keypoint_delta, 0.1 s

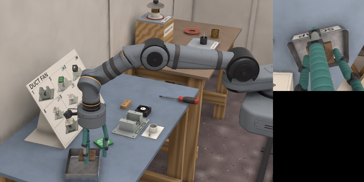R -146 901 1256, 0 100 1, 53 1 -85, 70. Base. Camera 1792, 1 45 89, 100 -2 0

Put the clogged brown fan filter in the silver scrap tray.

R500504500504500493494499507 B500500500
